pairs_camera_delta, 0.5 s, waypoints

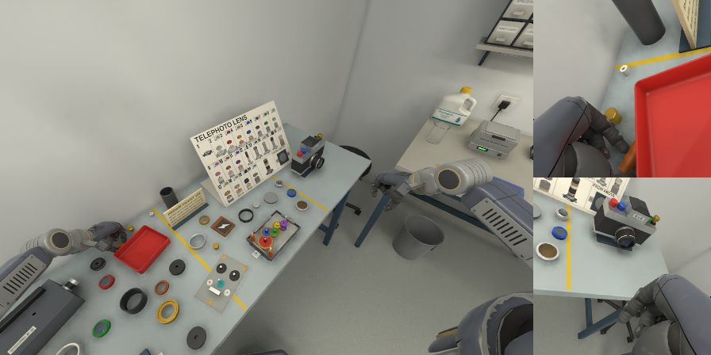R 346 69 652, 0 70 71, -28 -68 68, 25, tips 15 19 124, 15 74 126, 6 44 74, -10 41 66, -22 39 59. L -502 230 739, 0 71 71, -6 71 -70, 9, tips 15 -29 124, 15 -64 125, 7 -43 74, -10 -40 66, -21 -39 60. Base. Camera 701, 0 -71 -71

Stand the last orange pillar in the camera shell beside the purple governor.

R: position x=-1 y=+0 z=+0 rotation rx=+0.0 ry=+0.2 rz=+0.1 grip=+1 thumb thumb_x=+0 thumb_y=+0 thumb_z=+0 index index_x=+0 index_y=+0 index_z=+0 middle middle_x=+0 middle_y=+0 middle_z=+0 ring ring_x=+0 ring_y=+0 ring_z=+0 little little_x=+0 little_y=+0 little_z=+0 | L: position x=-1 y=+1 z=+0 rotation rx=-0.1 ry=+0.0 rz=+0.0 grip=-9 thumb thumb_x=+0 thumb_y=-6 thumb_z=-1 index index_x=+1 index_y=+6 index_z=-1 middle middle_x=+0 middle_y=+0 middle_z=+0 ring ring_x=+0 ring_y=+0 ring_z=+0 little little_x=+1 little_y=+0 little_z=+0 | base forward=+0 left=-1 turn_left=+0.0
